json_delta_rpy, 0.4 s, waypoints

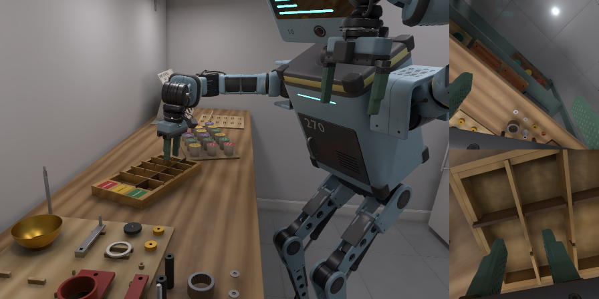R 578 -218 62, 4 -6 -100, 79 62 0, 40. L 385 311 327, 0 0 -100, 0 100 0, 110. Base. Camera 888 750 421, -44 -84 -31, -89 45 5

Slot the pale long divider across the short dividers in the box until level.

{"right": {"position": {"x": -41.4, "y": -63.0, "z": 40.6}, "rotation": {"roll": 0.4, "pitch": -0.2, "yaw": -6.8}}, "left": {"position": {"x": -0.2, "y": -0.3, "z": 0.1}}, "base": {"forward": 0.0, "left": 0.1, "turn_left": 0.0}}
